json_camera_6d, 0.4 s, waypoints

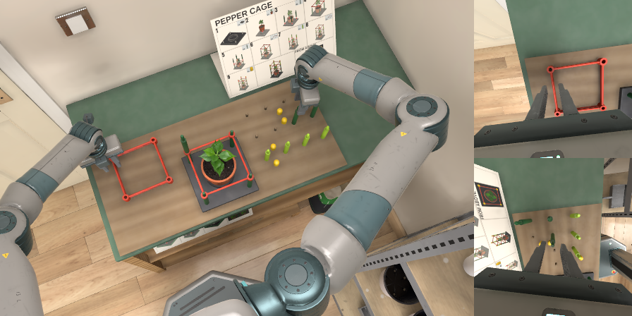R 197 -167 1386, 0 31 95, 13 94 -30, 38. L -401 23 1417, 0 30 95, 92 -38 12, 30. Base. Camera 1428, 0 -30 -95
{"right": {"position": [0.197, -0.167, 1.386], "rotation": [0.991, -0.125, 0.042, 0.132, 0.944, -0.304], "gripper": 0.038}, "left": {"position": [-0.401, 0.023, 1.417], "rotation": [-0.396, -0.875, 0.279, 0.918, -0.376, 0.123], "gripper": 0.030}, "base": [0.000, 0.000, 0.000]}

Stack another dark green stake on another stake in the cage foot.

{"right": {"position": [0.197, -0.148, 1.447], "rotation": [0.991, -0.124, 0.041, 0.131, 0.945, -0.301], "gripper": 0.038}, "left": {"position": [-0.401, 0.023, 1.417], "rotation": [-0.395, -0.875, 0.279, 0.918, -0.376, 0.122], "gripper": 0.030}, "base": [0.000, 0.000, 0.000]}
